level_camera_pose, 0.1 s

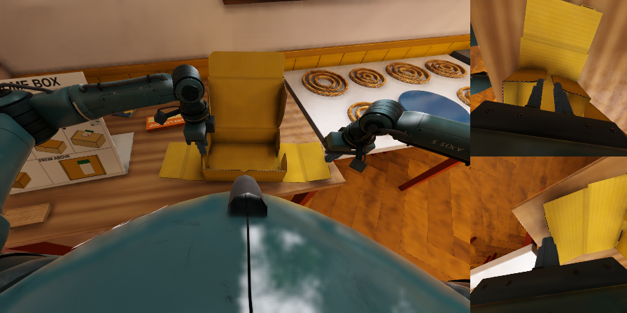R 307 457 319, -3 98 17, -100 -3 3, 0. L -99 413 334, 1 100 0, 3 0 100, 22. Base. Head 3 55. Camera 490, 0 81 58, 100 0 0
R577614330497598517400497503000 L475603333501600500503500600022 B500500500 E500500

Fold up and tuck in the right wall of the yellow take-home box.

R572609330472594517404472498001 L475608333501600496502504600024
